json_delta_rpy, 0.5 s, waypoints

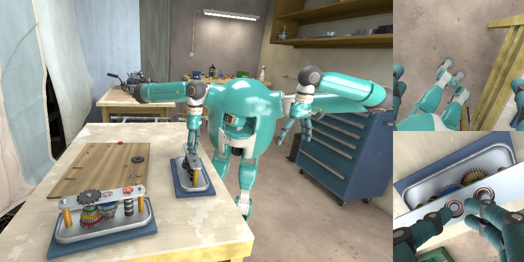R 449 -146 139, 1 0 -100, -99 -12 -1, 14, tips 0 -16 145, 12 15 146, -12 15 147. L 358 231 217, 0 0 -100, 69 -73 0, 126, tips 0 75 145, 12 -74 147, -12 -74 147. Base. Camera 1170 75 503, -90 -26 -36, -30 95 7

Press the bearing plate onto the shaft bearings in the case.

{"right": {"position": {"x": -0.2, "y": 0.5, "z": -4.3}, "rotation": {"roll": -0.9, "pitch": 3.3, "yaw": 21.9}, "thumb": {"thumb_x": 0.0, "thumb_y": -0.8, "thumb_z": 0.7}, "index": {"index_x": 0.0, "index_y": 0.4, "index_z": 0.1}, "middle": {"middle_x": 0.0, "middle_y": -0.2, "middle_z": 0.0}}, "left": {"position": {"x": 0.0, "y": 0.0, "z": 0.1}}}
